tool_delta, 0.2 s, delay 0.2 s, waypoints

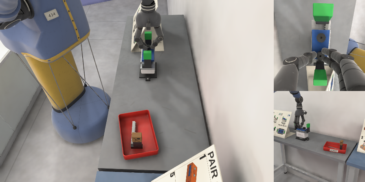R 26 579 849, 0 100 0, -100 0 9, 16, tips 0 -20 176, 15 16 177, -15 21 178. Camera 719, -4 73 69, 100 5 0

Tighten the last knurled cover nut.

R499499499500500501504t500498500i500503500m500502500
